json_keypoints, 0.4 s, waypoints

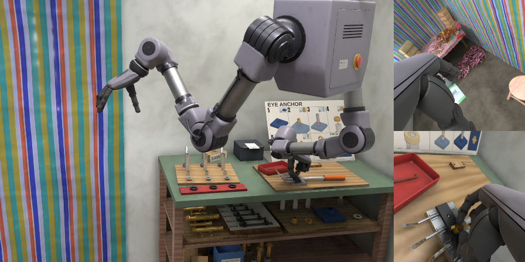R 231 -342 34, 0 0 -100, -18 -98 0, 1, tips 8 35 106, 22 57 108, 5 45 63, -12 42 56, -28 40 51. L 507 353 382, 5 0 -100, -68 -73 -4, 96, tips 15 12 123, 26 -105 124, 5 -106 125, -16 -106 122, -40 -102 103. Base. Camera -596 1170 704, 65 -70 -28, -73 -69 3
{"right": {"points": [230.7, -341.6, 154.2, 232.9, -331.4, 34.1, 229.2, -352.5, 34.2], "thumb": [7.5, 34.5, 105.8], "index": [21.8, 57.3, 108.1], "middle": [5.0, 44.7, 62.8], "ring": [-11.7, 42.4, 55.5], "little": [-27.6, 39.5, 51.1]}, "left": {"points": [500.7, 352.4, 502.3, 467.5, 310.0, 380.4, 546.2, 395.1, 384.5], "thumb": [15.0, 12.0, 123.1], "index": [25.9, -105.4, 124.4], "middle": [5.0, -106.2, 125.3], "ring": [-16.1, -106.3, 121.7], "little": [-39.7, -102.0, 103.2]}, "base": [0.0, 0.0, 0.000]}

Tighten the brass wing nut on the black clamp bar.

{"right": {"points": [230.4, -340.0, 174.4, 229.4, -326.5, 54.3, 231.6, -354.0, 54.4], "thumb": [8.0, 30.2, 106.3], "index": [21.9, 61.8, 108.8], "middle": [5.0, 44.2, 65.3], "ring": [-11.7, 41.5, 58.0], "little": [-27.7, 38.8, 53.0]}, "left": {"points": [500.6, 353.0, 502.7, 467.4, 310.6, 380.8, 546.1, 395.7, 385.0]}, "base": [-0.1, 0.0, 0.000]}
